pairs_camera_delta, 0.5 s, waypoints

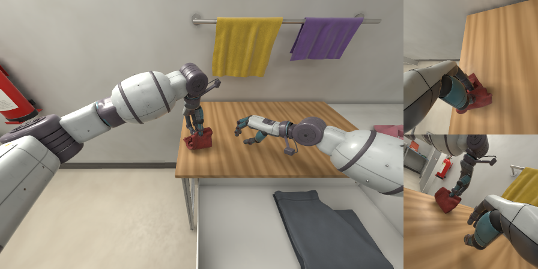R 188 11 663, -35 44 83, -66 -74 12, 30, tips 21 33 153, 30 83 155, 6 84 154. L -13 -11 669, 27 91 32, 52 14 -84, 1, tips 22 -48 152, 30 -71 154, 5 -69 153. Base. Head 0 42. Camera 673, 0 -74 -67

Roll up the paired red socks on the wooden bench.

R: position x=-1 y=+0 z=+0 rotation rx=-0.2 ry=+0.2 rz=+0.0 grip=+1 thumb thumb_x=+0 thumb_y=+0 thumb_z=-1 index index_x=+0 index_y=+1 index_z=+0 | L: position x=-20 y=-6 z=+22 rotation rx=-8.5 ry=-1.3 rz=-10.4 grip=-1 thumb thumb_x=+4 thumb_y=-29 thumb_z=-13 index index_x=-1 index_y=+20 index_z=-9 middle middle_x=+1 middle_y=+8 middle_z=-4 | base forward=+0 left=+0 turn_left=+0.0 | head pan=-0.3 tilt=+0.0
